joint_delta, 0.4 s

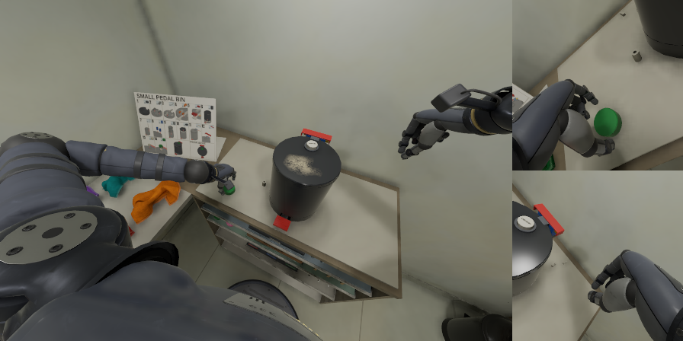R joints 92 51 -71 113 74 -82 45, 531 -171 350, -1 0 -100, 96 29 -1, 0, tips 15 38 125, 16 56 125, 7 44 74, -10 40 66, -22 39 59. L joints 64 75 -101 124 23 -48 75, 438 302 49, 0 0 -100, -100 5 0, 44, tips 15 -6 124, 15 -87 126, 6 -44 74, -10 -40 66, -22 -39 60. Torso joints 770. Base. Camera 120 31 636, 58 26 -77, 41 -91 0

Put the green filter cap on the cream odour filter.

R500501500500500500500500t500500500i500500500m500500499r500501500l500500499 L471482497472463516526500t500499501i500501500m500500500r500500500l500500500
